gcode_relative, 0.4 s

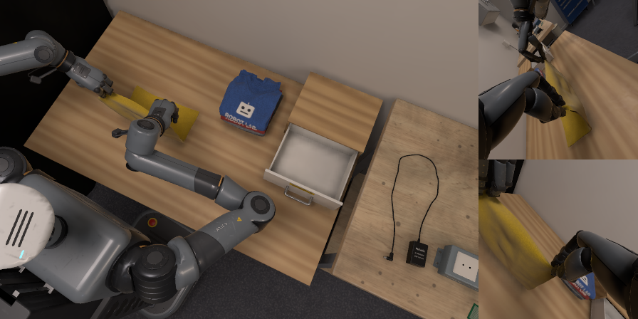R 451 60 226, 13 2 -99, 93 35 12, 0, tips 16 37 124, 24 51 125, 6 50 125, -13 48 121. L 422 294 223, 11 1 -99, -11 99 -1, 2, tips 16 -36 124, 24 -52 125, 6 -56 126, -13 -48 121. Base. Camera 193 -369 1196, 26 16 -95, 52 -86 0

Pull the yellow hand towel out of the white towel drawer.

T1 G91 G1 X-19.3 Y-2.0 Z-19.7 A-0.4 B2.9 C0.0 S0.0
T2 G91 G1 X-19.6 Y-2.2 Z-19.5 A-0.2 B2.9 C-0.4 S0.0
